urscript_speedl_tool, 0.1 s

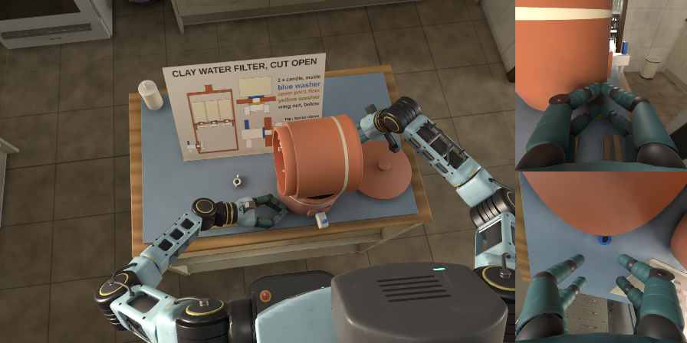R 302 1036 483, -16 95 28, -84 2 -54, 44, tips 18 -30 131, 19 30 131, -19 30 131, -19 -31 131. L 61 1076 245, 95 29 10, 11 0 -99, 0, tips 19 6 130, 19 -7 131, -19 -8 130, -19 5 130. Base. Camera 1941, 0 95 32, 100 0 0

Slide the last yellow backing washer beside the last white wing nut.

speedl(in_tool([0.000, 0.000, 0.000, 0.00, 0.00, 0.00]), a=5) # right
rq_move(155) # right
set_thumb([0.000, 0.000, 0.000]) # right
set_index([0.000, 0.000, 0.000]) # right
set_middle([0.000, 0.000, 0.000]) # right
set_ring([0.000, 0.000, 0.000]) # right
speedl(in_tool([-0.007, -0.048, -0.024, -0.09, 0.04, 0.02]), a=5) # left
rq_move(255) # left
set_thumb([0.000, 0.000, 0.000]) # left
set_index([0.000, 0.000, 0.000]) # left
set_middle([0.000, 0.000, 0.000]) # left
set_ring([0.000, 0.000, 0.000]) # left
set_base([0.000, 0.000, 0.00])
